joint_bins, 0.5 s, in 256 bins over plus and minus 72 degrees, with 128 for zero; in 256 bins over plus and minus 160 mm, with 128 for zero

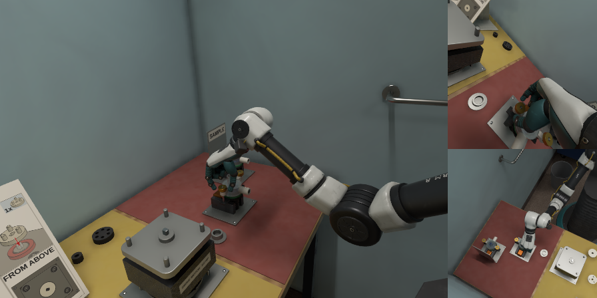R joints 46 12 84 21 -90 -15, 634 -284 113, 0 -1 -100, 96 28 0, 21, tips 15 22 124, 15 72 126, 6 43 74, -10 40 66, -21 39 60. Torso joints 285. Base. Camera 232 261 526, 53 -75 -40, -83 -55 -7

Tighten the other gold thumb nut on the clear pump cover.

128 128 128 128 128 128 33 128 132 128 128 123 128 128 128 128 128 128 128 128 128 128 128 128 128 128
